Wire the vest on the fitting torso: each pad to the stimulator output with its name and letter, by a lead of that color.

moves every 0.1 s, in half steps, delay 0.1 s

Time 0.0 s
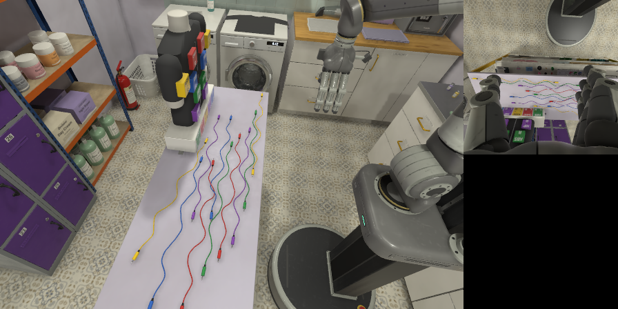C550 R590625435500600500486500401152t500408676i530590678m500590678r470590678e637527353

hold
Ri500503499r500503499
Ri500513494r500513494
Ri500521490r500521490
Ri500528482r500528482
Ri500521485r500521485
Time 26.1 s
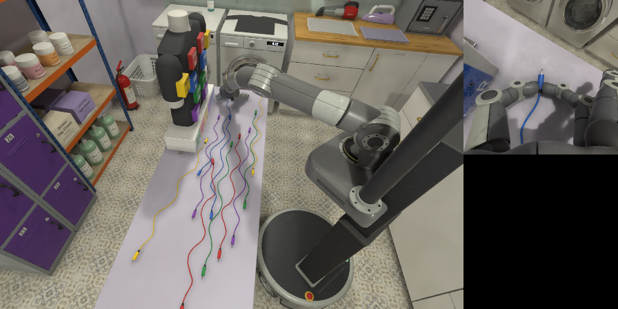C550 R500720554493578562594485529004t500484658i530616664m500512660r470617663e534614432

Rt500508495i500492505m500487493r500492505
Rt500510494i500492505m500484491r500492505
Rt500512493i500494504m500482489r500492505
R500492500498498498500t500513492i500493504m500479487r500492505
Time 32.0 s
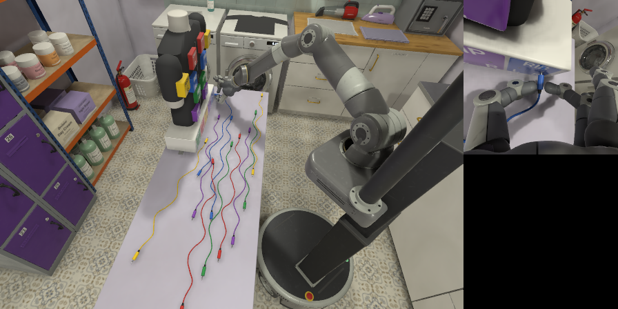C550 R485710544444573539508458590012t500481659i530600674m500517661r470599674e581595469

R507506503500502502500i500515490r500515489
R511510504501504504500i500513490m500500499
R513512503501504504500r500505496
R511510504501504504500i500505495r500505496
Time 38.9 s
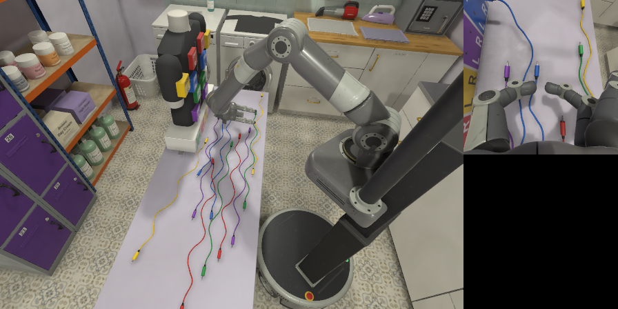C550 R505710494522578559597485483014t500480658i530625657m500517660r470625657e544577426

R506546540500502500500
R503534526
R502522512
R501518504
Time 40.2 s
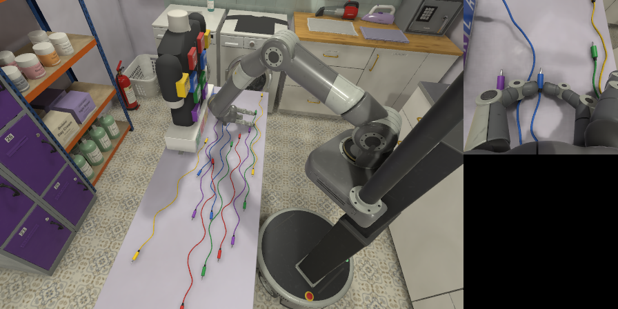C550 R506720502522578558597486481007t500483658i530625657m500514660r470625657e541587432

Rt500500499m500499499
Rt500503498i500498502m500493496r500497502
Rt500504497i500496503m500492495r500496504
R502500500t500505498i500496504m500491496r500494505
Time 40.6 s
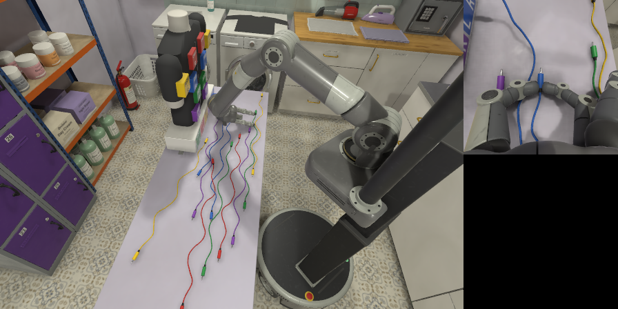C550 R506720502523578558597486481004t500484658i530625657m500512661r470624658e541587432

R502488502500496498500t500506497i500496503m500490495r500493506
R501474504497490496500i500494504r500495504
R495462515496476493500i500494504m500489494r500495504
R493460526496462489500t500507496i500492506m500488493r500496503
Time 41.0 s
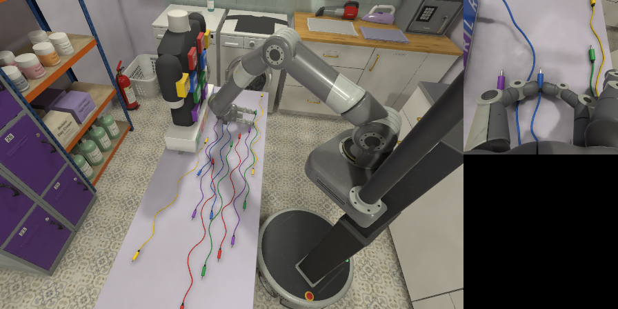C550 R506718503522578559598484485004t500484658i530619662m500512661r470617663e543585432

R493468534495456487500i500494504r500495503
R492478539494454489500t500508496i500494504m500487493
R492484540494454491500t500508495i500495503m500486492r500497502
R494488538494454491500t500509495i500498502r500497502
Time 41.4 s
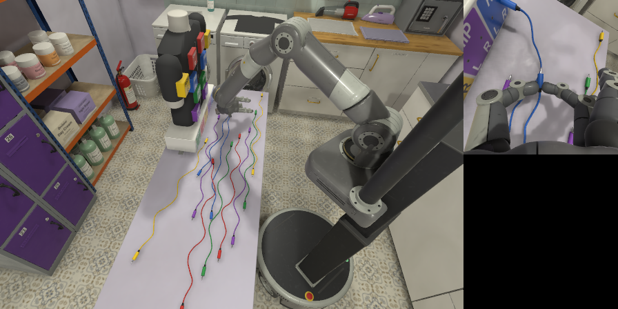C550 R504711508512579561596476512004t500484658i530611667m500512661r470612667e550578436

R493490536494454493500m500485491
R493494536497454495500t500510494m500484490r500497502
R491496535499454496500i500499501
R490496533504454499500t500511493i500499500m500483489r500498501
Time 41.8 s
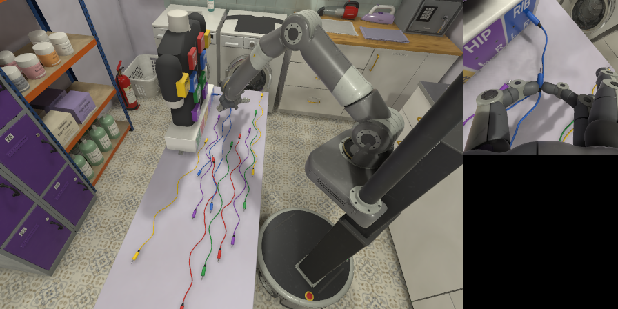C550 R502709518494581558582471549004t500484658i530609669m500512661r470609669e557576443

R490496529506456501500e525496521
R491500524508460500500t500512493i500499500m500481488r500498501e541504540
R489502525512460500500i500498501r500498501e562514561
R487502525515458501500e571522567
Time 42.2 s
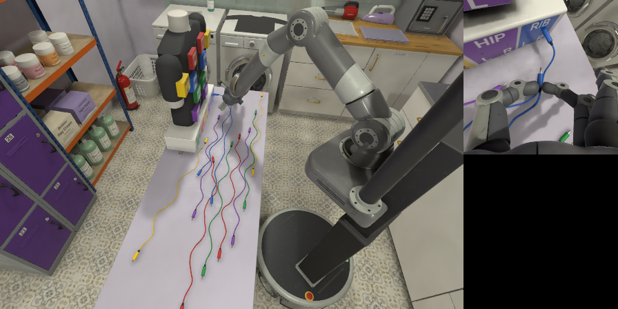C550 R499708524476579557561467572004t500484658i530607670m500512661r470607670e564575449

R484500524517456503500t500513492i500497502m500479487r500498501
R482500522519454502500
R479502519518454500500t500514491i500497502m500478485r500497502
R479504519518454498500
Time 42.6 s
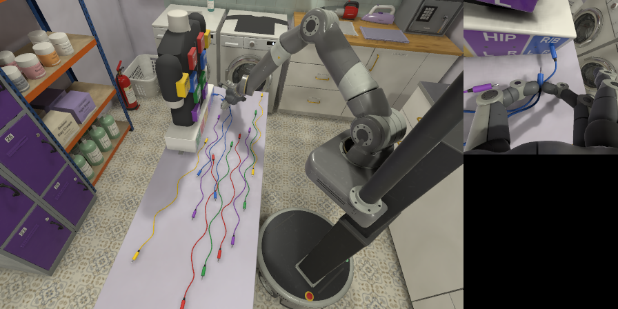C550 R496709529458572555534456583004t500484659i530605671m500512661r470605671e578581461

R477506515516462499500t500515490i500497501m500477484r500497502
R474510512510476500500
R477508507504490501500t500516490i500497501m500476483r500497501
R488504502i500497502m500475483r500497501
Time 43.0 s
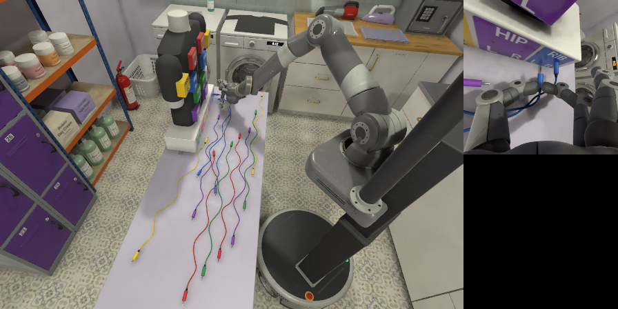C550 R491710532446568550511447584004t500485659i530602673m500512661r470602673e586588469

Rt500513492i500494503m500480487r500494503
Rt500509494i500493504m500485491r500493504
R500500500m500486491r500494503
R496500501i500497501m500485491r500497501
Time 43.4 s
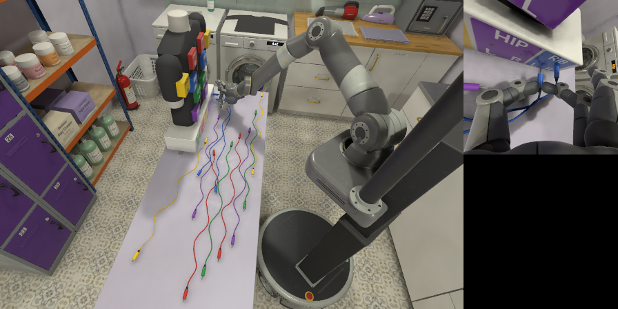C550 R489710533444567549509446584004t500485659i530596675m500512661r470597675e586590469

R490498502502500498500i500499500
R486498501501502496500
R488498500
R492500502t500510493i500501500m500483489r500501500
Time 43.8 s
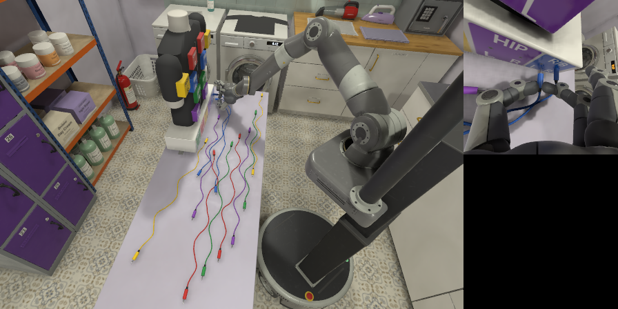C550 R487710533446567550509445583004t500485659i530593677m500512661r470593677e582589468

R491500504t500510494m500485491
R488500500
R492500500
Rt500510493m500483489
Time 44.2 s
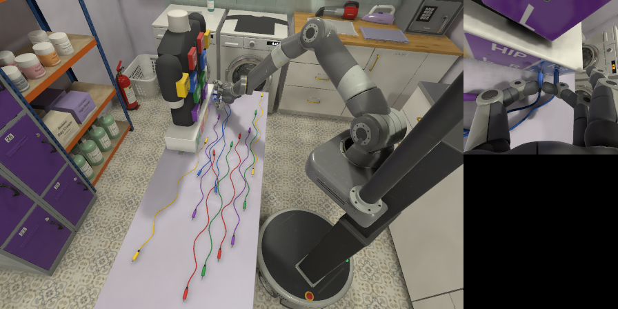C550 R485710533446568550509446583004t500485659i530594677m500512661r470595676e579589467

R496500501t500512492m500481487
Rt500514491m500478485
Rt500516490m500475483
Rt500518488m500473480
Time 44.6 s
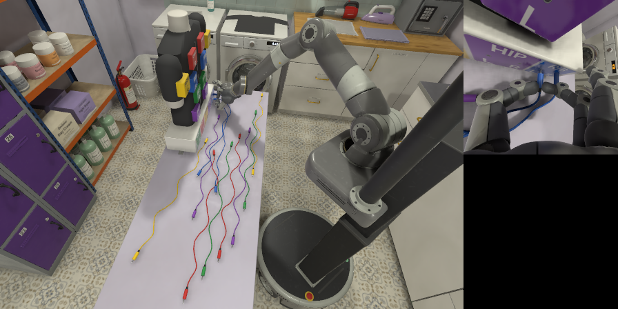C550 R485710533446568550509445583004t500485658i530594677m500512661r470595677e579589466

Rt500519487m500470478
R494498501
R492498502
R490500500
R488500500
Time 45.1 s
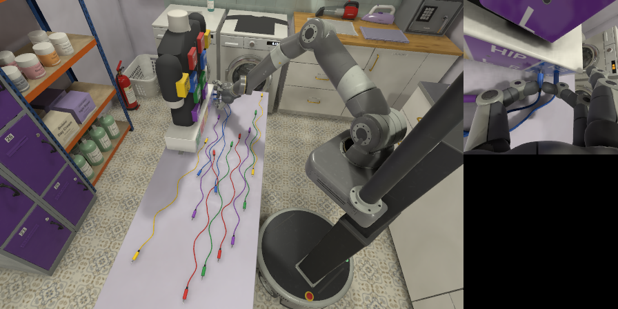C550 R485710533446568550509445583004t500485659i530594677m500512661r470595677e579589466

hold
R494498499
hold
R498500498
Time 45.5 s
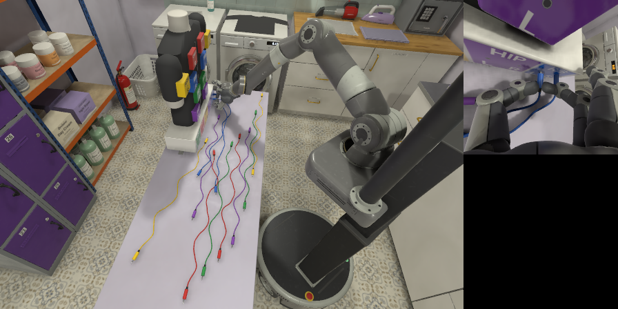C550 R484710533446568550509445583003t500485659i530594677m500512661r470595677e578590466

R500500500
hold
Rt500517489i500498500m500475482r500498500
Rt500513491i500495502m500479486r500495502
Rt500510493i500495502m500485490r500495502
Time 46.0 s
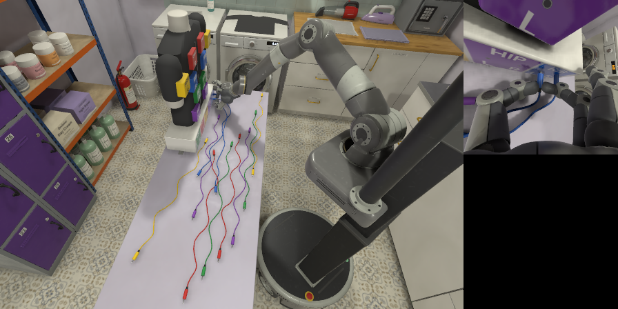C550 R484710533446568550509445583003t500485659i530593677m500512661r470593677e578590466

Rt500505497i500499501m500492496r500499501
Rt500501500i500503499m500499500r500503499
Rt500498500m500501500
Rt500497500m500503500
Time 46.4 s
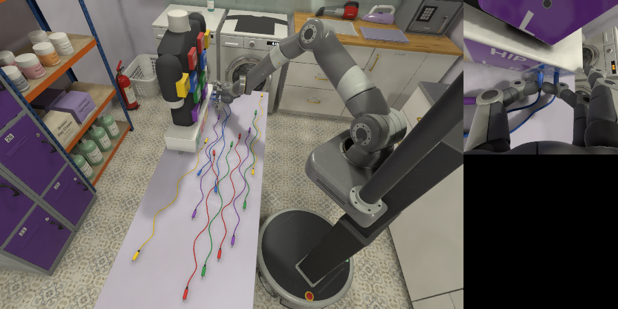C550 R484710533446568550509445583004t500484659i530591678m500511661r470591678e578590466

Rt500495500m500505500
R500500500t500495500i500510495m500506500r500510495
Rt500497499i500517491m500504499r500517491
Rt500500499i500524486m500502499r500521488
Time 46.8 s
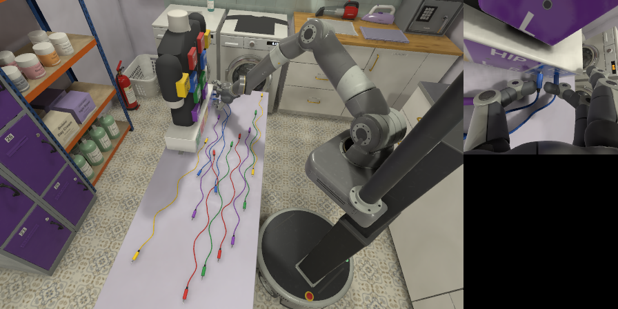C550 R484710533446568550509445583013t500480659i530597675m500516661r470597675e578590466

Ri500518488r500516490
Ri500514490r500515489
R502502502r500511491
R507506503500500502500i500505496
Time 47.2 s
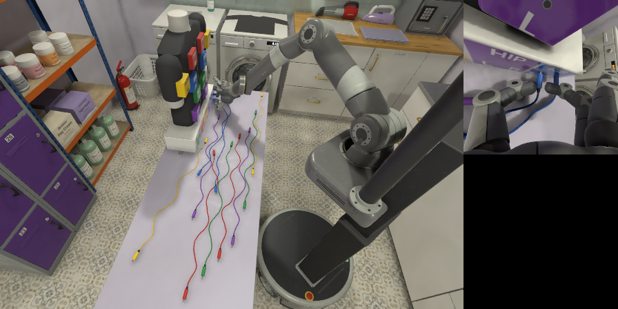C550 R484710533446568550509445583014t500480658i530617663m500517660r470619662e578590466

R509510504501500504500i500505496
R511510506501502504500i500505496
R509508504r500501499
R502504502500500502500
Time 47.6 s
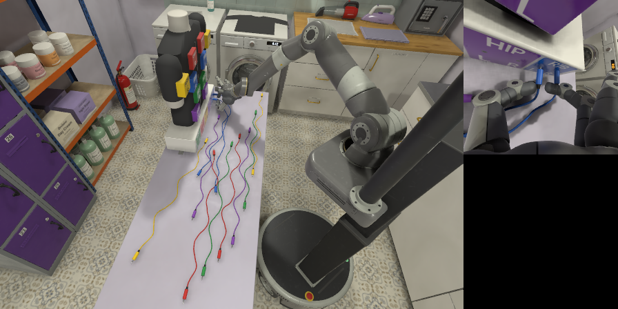C550 R486712534445566551511445583014t500480658i530622659m500517660r470624657e581592469

hold
hold
hold
hold
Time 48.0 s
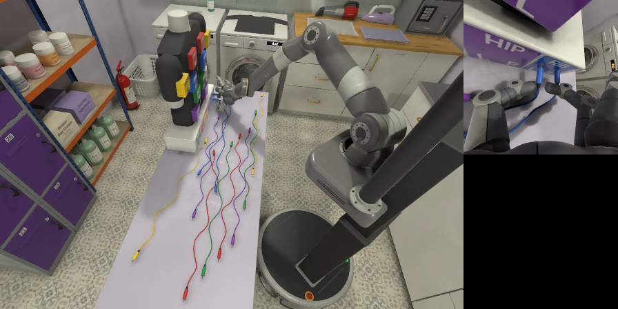C550 R486713535445566551511445583014t500480658i530625657m500517660r470624657e583593469

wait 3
Rt500505500m500495500
hold
Rt500501500m500495500
Rt500498500m500495500
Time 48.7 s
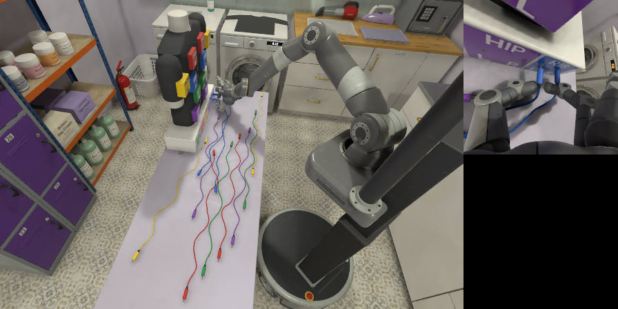C550 R486713534445566551511445583008t500483658i530625657m500514660r470625657e583593469

Rm500495500
Rm500495500
Rt500504498i500499501m500495497r500499501
Rt500511495i500494505m500487491r500494505
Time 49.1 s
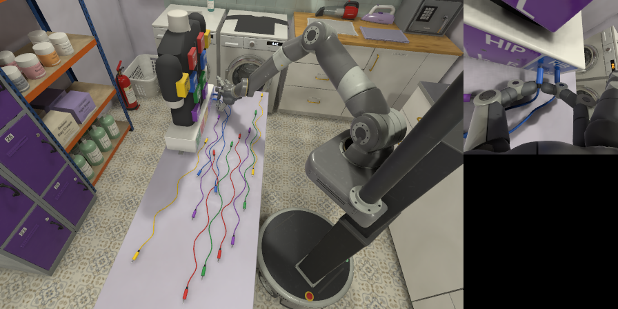C550 R486713535445566551511445583005t500481658i530625657m500509661r470625657e583593469

Rt500512495i500493506m500486491r500493506
Ri500493506m500488493r500492506
R498500498i500492506m500487492r500492506
R496498499t500509495i500492506m500486491r500492506
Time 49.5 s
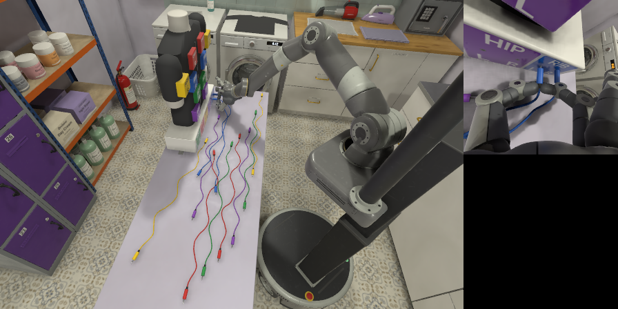C550 R486713535445566551511445583001t500484657i530619662m500508659r470618662e583593469

R491498498t500511494i500492506m500484490r500492505
R485498497t500512493i500492505m500481488r500492505
R477500497t500514492i500492505m500479486r500492505
R473500496t500516491m500476484r500492505
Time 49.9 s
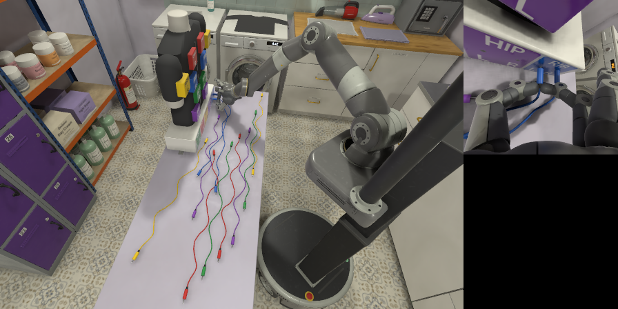C550 R486713535445566551511445583000t500485657i530611668m500508659r470610668e582593469

R471500496t500517490i500494503m500474481r500492505
R472500494t500518489i500495503m500472480r500491504
R470498492i500495503r500494503
Rt500517490i500495502r500495502
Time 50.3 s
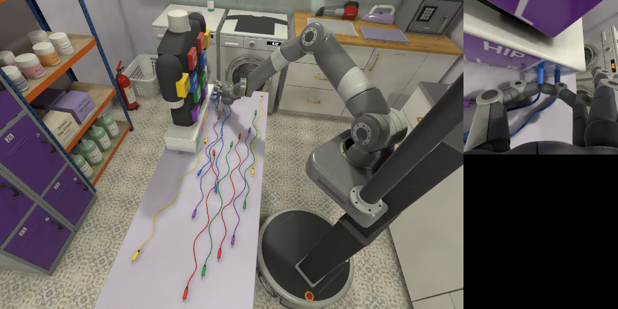C550 R484713535445566551512445583000t500486656i530602673m500509659r470600674e580594468

R480498494i500498501
R495496497
R502496498i500497501
R500496498i500498501
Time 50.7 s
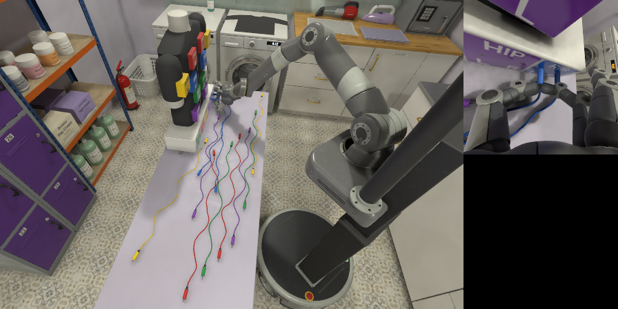C550 R484713535445566551512445583000t500486656i530598675m500509659r470595676e581594469

R500496498
Rt500517489i500498500
R500498500
hold
Rt500516490i500503499m500475482r500503499
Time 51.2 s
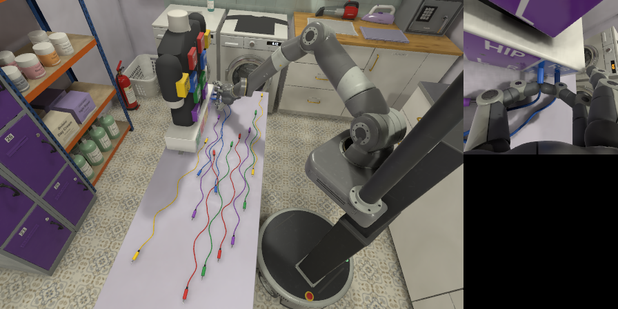C550 R484713535444566551511445583000t500486657i530594676m500508659r470595676e581593469

Rt500508495i500515493m500487491r500514493
Rt500498500i500519490m500503499r500517491
R502498500t500495501i500521487m500508501r500521487
R500498498t500495501i500516489m500509501r500516489
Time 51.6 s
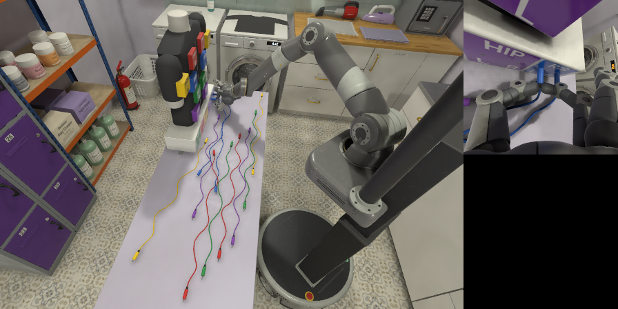C550 R484712535445566551511445583002t500485657i530609669m500510659r470608669e581593469

Rt500495501i500513490m500508501r500512490
Rt500498500m500503500r500507494
Rt500499500r500505496
R507496494500502500500m500499500
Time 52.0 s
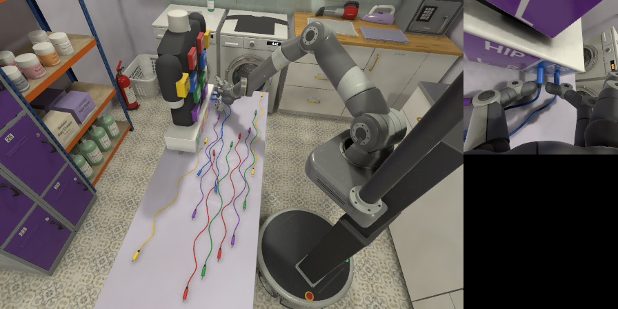C550 R484712535445566551511445583014t500480658i530624658m500518660r470621661e581593469

R518486486498506502500
R531478473497518505500
R544474456493532508500
R549476441492542510500e499450476
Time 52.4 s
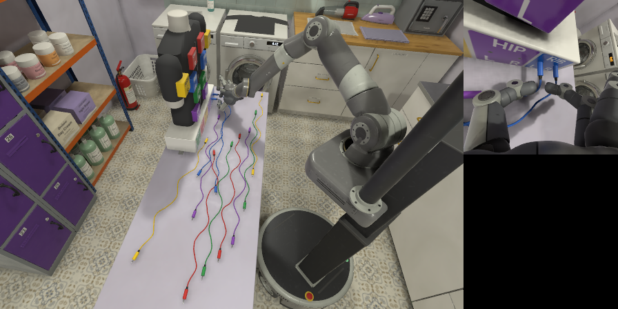C550 R490709530448565555521447582014t500480658i530625657m500517660r470623659e583588468

R550484435492546510500
R549492433492548510500
R547494431492548510500
R544498427492548510500
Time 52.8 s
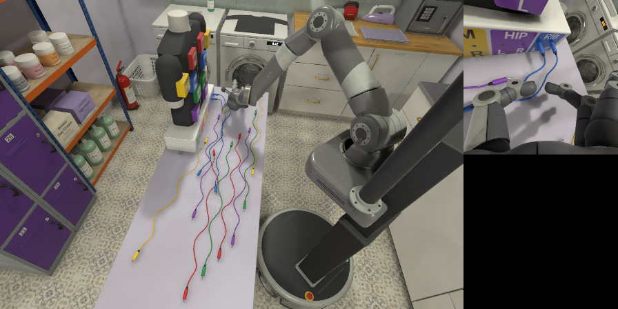C550 R501706516463565566552456573014t500480658i530625657m500517660r470623659e582579462

R542500428492548510500
R539502431492548510500e468488476
R537504431490548510500e468492476
R537506431490550510500e466492474
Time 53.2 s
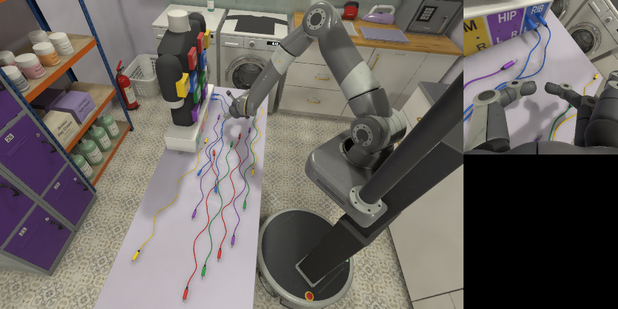C550 R511705501482568571578465552014t500480658i530625657m500517660r470623659e576575457

R535504431492550510500e466494472
R535504433492548510500
R536506435492548510500
R534506436490548510500
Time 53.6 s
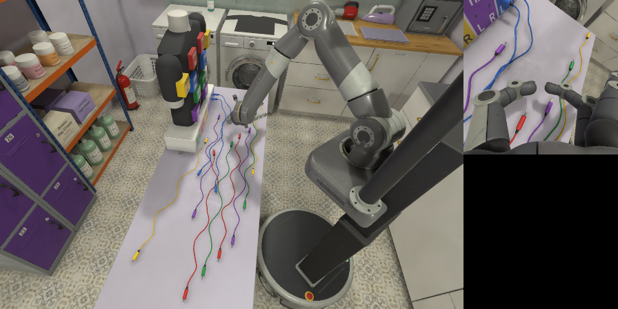C550 R518706489499571570593475526014t500480658i530625657m500517660r470623659e569573451

R534506438490548510500e482494481
R535510444491544508500e485498489
R536516450493536506500e486502491
R527514464495524505500e492502493
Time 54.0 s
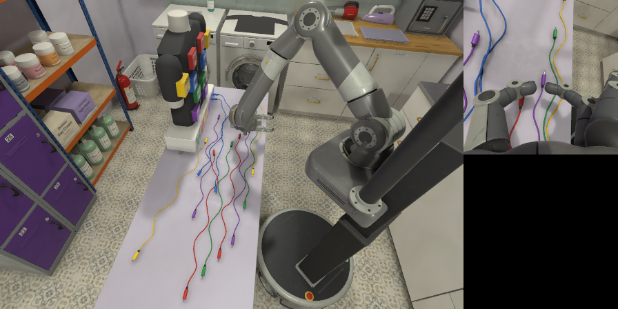C550 R528708474518577562598484491014t500480658i530625657m500517660r470623659e565571447

R513508483
R504502497
hold
hold
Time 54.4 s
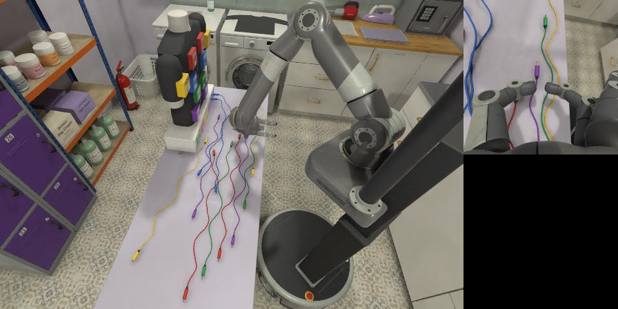C550 R530710471521578559598485484014t500480658i530625657m500517660r470623659e564571446

R502522520
R504542540500498500500
R506544540
R503534526
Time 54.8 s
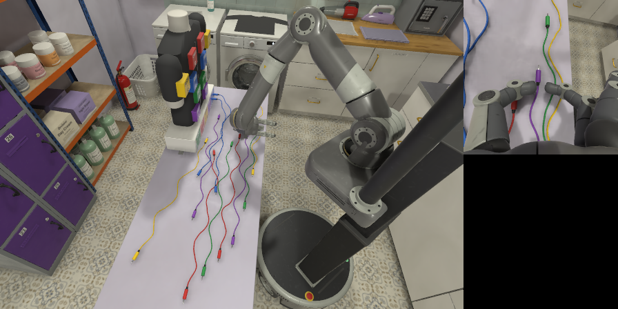C550 R531714475521578559598485485014t500480658i530625657m500517660r470623659e564575449

R502524512
R500518502e498518511
R498508500
hold
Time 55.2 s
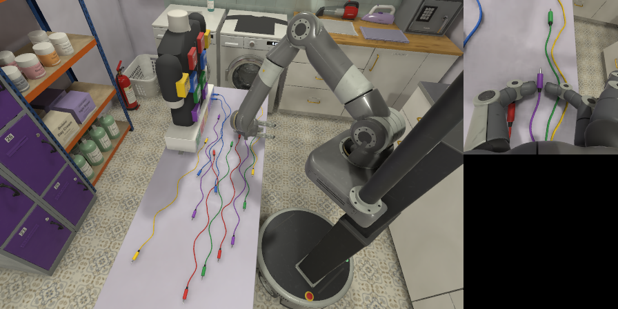C550 R531720478521578559598485485013t500480657i530625657m500517660r470623659e563580452

Rt500500501
hold
Rt500503501m500496500
Rt500504501m500495500
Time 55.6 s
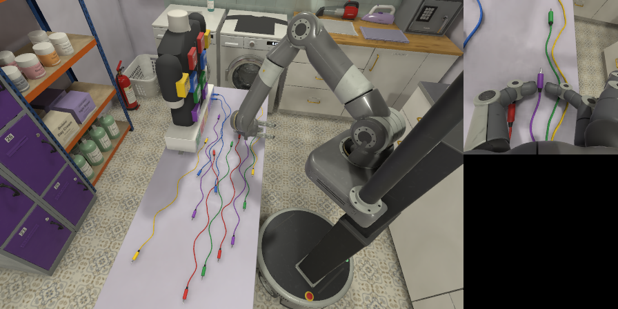C550 R531720478521578559598485485013t500481657i530625657m500517660r470623659e563581452

R502502500t500504500m500495500
Rt500504500m500495500
Rt500504500m500495500
Rt500501499m500495497r500501499
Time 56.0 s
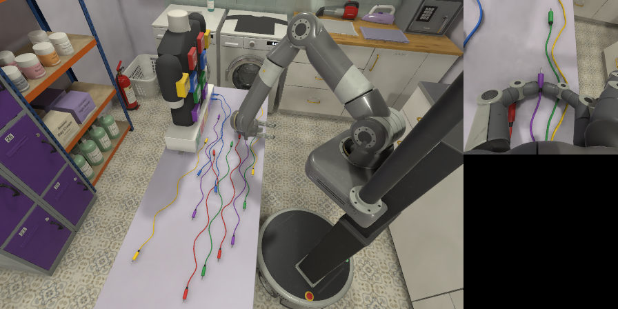C550 R531720478521578559598485485005t500485658i530625657m500513661r470623659e563581452

Rt500508495i500497503m500485490r500498501
Rt500514490i500493506m500476482r500495504
Rt500516489i500492507m500473480r500492506
Rt500517489i500492506m500472480r500493505
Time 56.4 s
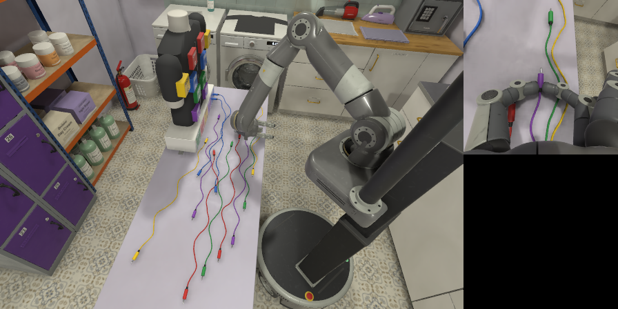C550 R531720478521578559598485485004t500485658i530621661m500512660r470616664e563581452

R500500500i500492506r500495503
R498488502500498498500i500492506r500499501
R493472506502492498500i500492505m500473481r500501499
R481458518505478495500t500513492i500492505m500478486r500501499
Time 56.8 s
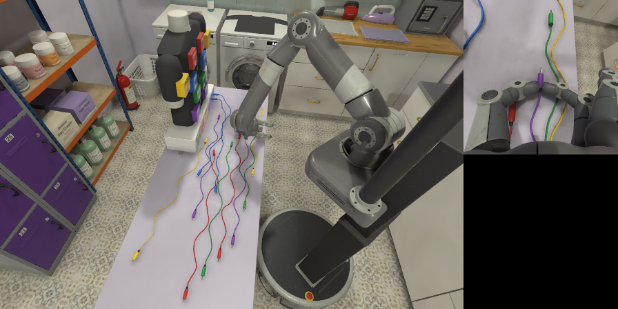C550 R531719479521578560598484487004t500485658i530612668m500512661r470606672e564580452

R470452531506466491500t500510494i500492505m500483490r500499501
R462458543506460491500t500509494i500492504m500484490r500502499e523480503
R457468550508456490500t500511493m500481488e525490511
R458478552508454490500t500513492i500497502m500479486r500503498e521498514
